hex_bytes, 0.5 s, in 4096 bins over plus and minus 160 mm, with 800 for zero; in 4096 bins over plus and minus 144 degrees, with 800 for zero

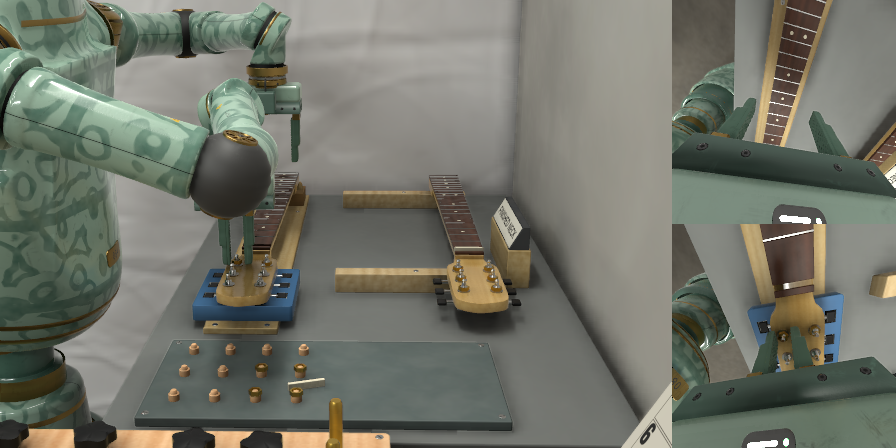R -145 415 1222, 1 100 -1, 100 -1 3, 20. L -116 328 1501, 0 100 0, 100 0 -3, 75. Base. Camera 469, 0 29 96, 100 1 0

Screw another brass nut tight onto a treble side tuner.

8037FA8038018004ADD1C80080080080080080050F800800800
